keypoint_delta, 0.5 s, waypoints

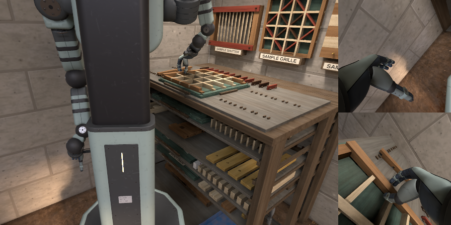R 85 264 1208, -1 100 5, -60 -5 80, 28, tips 13 19 105, 19 59 106, 5 60 106, -8 34 55. L -426 660 859, -4 100 6, 50 7 -86, 81, tips 13 10 103, 18 -89 104, 3 -89 105, -11 -90 102. Base. Camera 1150, 1 40 92, 100 -3 0

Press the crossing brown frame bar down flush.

R489482516500498497506501490t500500500m500499499r500500501 L500500500500500500500500500 B500500500
